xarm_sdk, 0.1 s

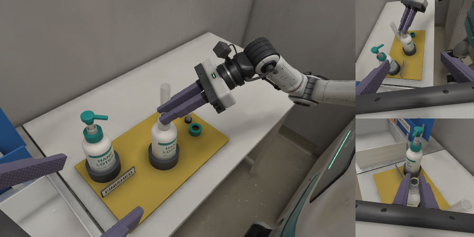R 481 45 202, 46 67 -57, 83 -57 1, 22. L 368 294 323, 19 -75 -63, -98 -20 -5, 128. Base. Camera 196 332 627, 44 -52 -73, -73 -68 5
right.set_servo_cartesian([480.9, 45.0, 202.5, 179.5, -54.9, 56.0])
right.set_gripper_position(146)
left.set_servo_cartesian([368.0, 294.1, 323.3, -175.3, -50.8, -82.1])
left.set_gripper_position(850)
base.move(0.0, 0.0, 0.0)

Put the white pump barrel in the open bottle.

right.set_servo_cartesian([480.9, 45.0, 198.5, 179.5, -54.9, 55.9])
right.set_gripper_position(9)
left.set_servo_cartesian([368.0, 294.2, 323.2, -175.3, -50.8, -82.1])
base.move(-0.1, 0.0, 0.0)
